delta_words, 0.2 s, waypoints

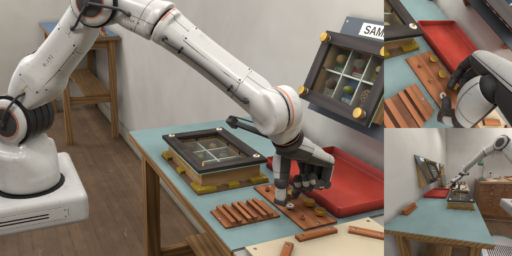R 238 526 988, 0 100 0, 67 0 74, 8, tips 24 45 154, 25 88 157, 9 61 105, -14 57 94, -30 56 85. Base. Camera 555, 0 33 94, 100 -1 0

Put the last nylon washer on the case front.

R down 6 away 1 tipaway 0 close 1t500500500i500500500m500500500r500500500l500500500 B500500500
